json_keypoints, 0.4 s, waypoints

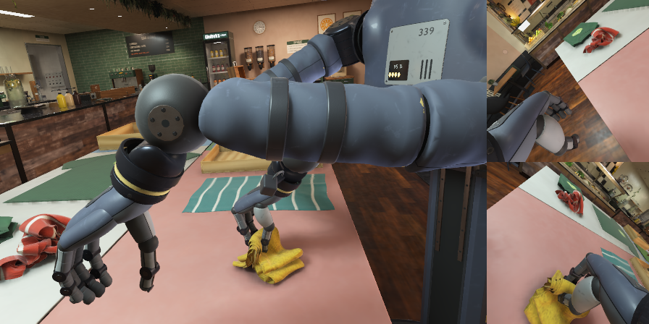R 467 -87 854, 0 0 -100, 55 -84 0, 8, tips 14 26 124, 21 48 125, 5 49 126, -13 48 122, -28 85 110. L 722 65 972, 0 -1 -100, -80 60 0, 40, tips 15 -19 124, 21 -75 126, 4 -74 125, -13 -75 122, -28 -77 109. Base. Camera 731 440 1203, -42 -86 -28, -88 46 -10
{"right": {"points": [466.6, -87.5, 973.5, 459.1, -75.4, 853.5, 474.4, -98.7, 853.5], "thumb": [14.3, 25.8, 124.4], "index": [21.3, 48.3, 125.0], "middle": [4.8, 48.9, 125.7], "ring": [-12.7, 47.6, 122.2], "little": [-27.8, 85.4, 110.3]}, "left": {"points": [722.4, 66.5, 1091.6, 697.9, 83.5, 971.5, 746.2, 47.4, 971.7], "thumb": [15.0, -19.0, 124.2], "index": [20.5, -74.6, 125.6], "middle": [3.7, -74.1, 124.9], "ring": [-12.9, -75.4, 121.5], "little": [-27.7, -76.5, 109.0]}, "base": [0.0, 0.0, 0.000]}

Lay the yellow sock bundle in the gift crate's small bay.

{"right": {"points": [451.2, -98.4, 1104.3, 445.2, -90.2, 984.3, 456.3, -106.8, 984.3], "thumb": [19.9, 70.2, 103.8], "index": [17.9, 25.4, 112.9], "middle": [5.1, 36.3, 118.4], "ring": [-12.4, 47.6, 121.2], "little": [-27.9, 87.2, 110.0]}, "left": {"points": [722.0, 66.9, 1091.9, 697.7, 83.8, 971.8, 745.8, 47.9, 972.0], "thumb": [14.9, -18.5, 124.1], "index": [20.5, -74.5, 125.7], "middle": [3.7, -74.0, 125.0], "ring": [-12.7, -75.2, 121.3], "little": [-27.7, -76.6, 109.0]}}
